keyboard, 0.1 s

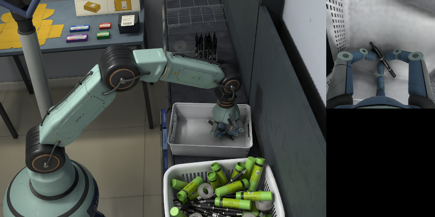R 139 1005 892, 0 100 0, -93 1 37, 22, tips 0 -19 133, 16 9 133, -17 10 133. Base. Camera 1012, -6 69 72, 100 8 0

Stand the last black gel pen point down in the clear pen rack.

> f2 x1
